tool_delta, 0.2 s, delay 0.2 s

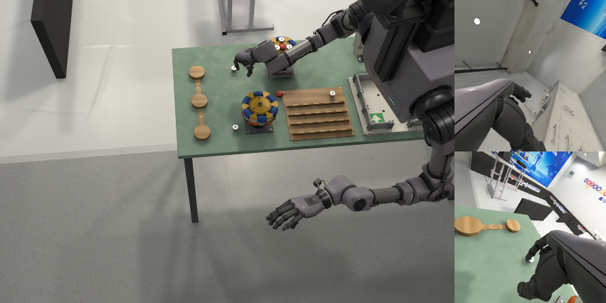R 91 1635 1385, 1 100 0, -68 1 73, 26, tips 15 17 125, 23 73 126, 5 43 74, -11 40 66, -27 37 59. L 195 1460 606, -59 65 -48, 69 71 12, 96, tips 15 12 123, 26 -105 124, 5 -106 125, -16 -106 122, -40 -102 103. Base. Camera 2556, 1 86 51, 100 -1 0

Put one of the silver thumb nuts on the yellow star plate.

R465586540499500487496t500503500i499496500m500500501r500500501l500500501 L500500500500500500500
